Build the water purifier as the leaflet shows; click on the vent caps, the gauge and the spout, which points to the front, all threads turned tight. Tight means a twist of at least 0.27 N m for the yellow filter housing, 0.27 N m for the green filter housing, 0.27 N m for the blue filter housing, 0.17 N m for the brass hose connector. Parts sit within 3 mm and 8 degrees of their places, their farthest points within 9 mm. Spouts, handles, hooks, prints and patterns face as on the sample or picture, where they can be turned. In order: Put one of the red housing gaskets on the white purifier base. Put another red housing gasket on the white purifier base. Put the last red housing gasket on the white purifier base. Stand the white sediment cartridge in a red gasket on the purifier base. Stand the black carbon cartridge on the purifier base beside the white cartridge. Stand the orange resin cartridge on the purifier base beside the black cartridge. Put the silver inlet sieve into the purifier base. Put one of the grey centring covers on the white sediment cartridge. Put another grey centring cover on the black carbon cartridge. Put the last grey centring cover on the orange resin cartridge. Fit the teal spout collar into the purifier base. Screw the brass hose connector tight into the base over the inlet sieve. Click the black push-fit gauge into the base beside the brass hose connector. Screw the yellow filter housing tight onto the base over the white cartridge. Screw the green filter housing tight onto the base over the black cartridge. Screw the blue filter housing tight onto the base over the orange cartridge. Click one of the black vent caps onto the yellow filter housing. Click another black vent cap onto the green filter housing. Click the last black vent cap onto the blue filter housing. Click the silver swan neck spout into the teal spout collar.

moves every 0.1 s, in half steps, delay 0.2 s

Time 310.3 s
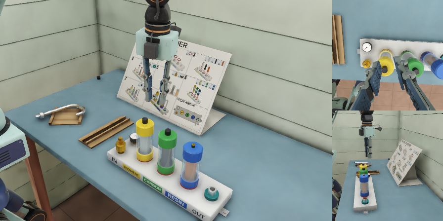C531 R494596439501600503595500468028e409499439

R450512595506486503500
R450516595506486501500
R450516595506486501500
R450518595506486503500e482504520
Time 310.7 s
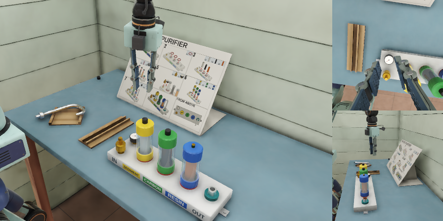C531 R483599460499600506597502477035e403497441

R450520595508486503500e483506524
R452520594508486501500
R450520593506484501500
R450522595506484501500
